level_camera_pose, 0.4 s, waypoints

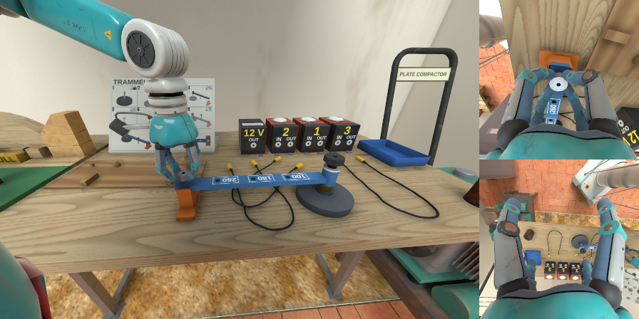R 420 -137 31, 0 100 0, -81 0 59, 126, tips 0 -73 123, 72 0 123, 0 72 123, -72 0 123. L -120 185 286, 0 100 1, -85 0 52, 20, tips 0 15 122, 17 0 122, 0 -18 123, -17 0 123. Base. Head 36 28. Camera 278, 0 47 88, 100 0 0
R605466258500600500419500559126t500500500i500500500m500500500r500500500 L470546321500600501415500552020t500500500i500500500m500500500r500500500 B500500500 E500500

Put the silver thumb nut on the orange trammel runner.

L470548321500600501415500553005t500486492i479500488m500522488r522500488
